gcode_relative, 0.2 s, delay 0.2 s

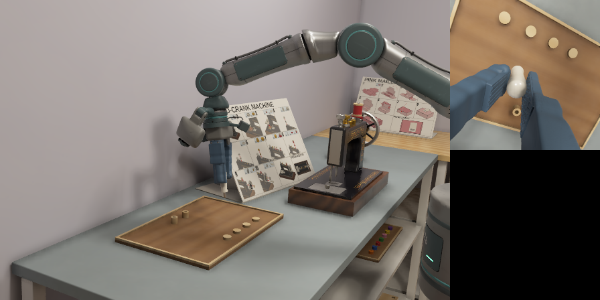R 713 2 124, -16 16 -97, 28 95 11, 19. Base. Camera 593 1364 521, 8 -97 -23, -99 -10 5

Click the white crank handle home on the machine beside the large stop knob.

G91 G1 X-17.8 Y-3.5 Z3.6 A0.9 B0.6 C-0.6 S12.5
